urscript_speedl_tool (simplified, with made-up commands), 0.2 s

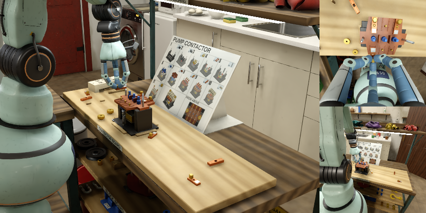R -146 414 1233, 9 100 -3, 8 -4 -100, 5, tips 0 -9 146, 10 5 146, -9 6 146. Base. Camera 589, 0 37 93, 100 0 0

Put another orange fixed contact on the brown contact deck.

speedl(in_tool([-0.009, 0.009, 0.082, 0.01, 0.00, 0.04]), a=5)
rq_move(231)
set_thumb([0.000, 0.000, 0.000])
set_index([0.000, 0.000, 0.000])
set_middle([0.000, 0.000, 0.000])
set_base([0.000, 0.000, 0.00])
